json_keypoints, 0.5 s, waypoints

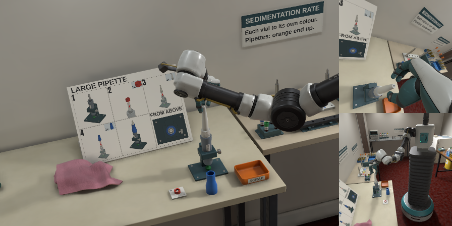R 530 -432 1067, -1 1 -100, -28 -96 0, 32, tips 15 24 125, 24 71 126, 6 70 125, -10 40 66, -22 39 60. Base. Camera 384 1065 1910, 15 -86 -50, -99 -12 -10
{"arm": {"points": [530.7, -433.1, 1187.0, 537.4, -407.5, 1067.2, 522.8, -457.2, 1066.9], "thumb": [15.1, 23.6, 124.6], "index": [23.6, 70.5, 125.7], "middle": [6.0, 70.3, 125.5], "ring": [-9.9, 40.2, 66.2], "little": [-21.6, 39.1, 60.0]}, "base": [0.0, 0.0, 0.000]}

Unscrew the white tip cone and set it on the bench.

{"arm": {"points": [530.7, -431.8, 1128.1, 544.7, -410.6, 1008.0, 515.1, -452.7, 1008.2], "thumb": [15.3, 23.6, 124.7], "index": [23.6, 71.0, 125.8], "middle": [6.0, 70.7, 125.5], "ring": [-10.7, 40.3, 65.8], "little": [-21.5, 39.1, 60.0]}, "base": [-0.1, 0.0, 0.000]}
